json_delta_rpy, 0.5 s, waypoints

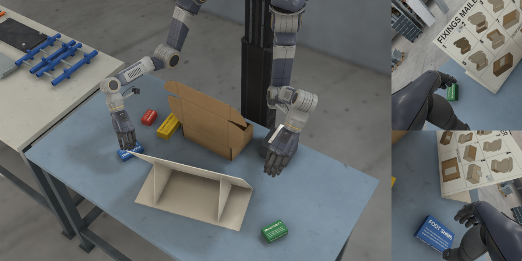R 638 -183 931, 19 -7 -98, 33 94 0, 63, tips 15 7 125, 21 85 126, 4 86 126, -13 83 122, -29 88 110. L 475 415 1046, 0 0 -100, -100 7 0, 96, tips 15 12 123, 21 -106 124, 4 -106 125, -13 -107 122, -28 -104 102. Base. Camera 1376 838 2284, -51 -44 -74, -60 80 -7

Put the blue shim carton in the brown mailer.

{"right": {"position": {"x": -0.4, "y": 0.0, "z": 0.0}, "grip": 0.81, "thumb": {"thumb_x": 0.0, "thumb_y": -6.5, "thumb_z": -0.2}, "index": {"index_x": 0.0, "index_y": 8.8, "index_z": -0.3}, "middle": {"middle_x": 0.0, "middle_y": 7.9, "middle_z": -1.1}, "ring": {"ring_x": 0.0, "ring_y": 11.0, "ring_z": -1.0}, "little": {"little_x": 1.0, "little_y": 7.0, "little_z": -3.0}}, "left": {"position": {"x": -0.6, "y": 0.5, "z": -0.1}, "thumb": {"thumb_x": -0.1, "thumb_y": 0.0, "thumb_z": 0.0}}}
